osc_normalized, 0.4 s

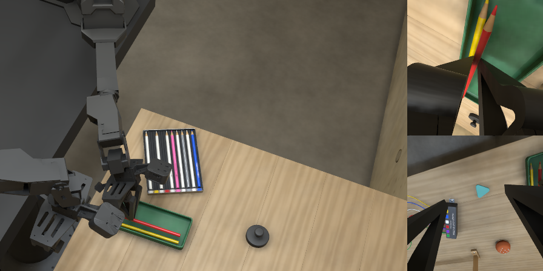R 337 -271 192, -2 -3 -100, 3 100 -3, 66. L 410 -115 38, 37 -31 -87, -3 94 -35, 6. Camera 640 -673 1212, -11 57 -81, 94 33 11

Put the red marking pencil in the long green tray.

[0.000, 0.000, 0.000, 0.000, 0.000, 0.000, -1.00, -0.001, 0.004, -0.094, 0.010, 0.005, 0.000, 0.95]
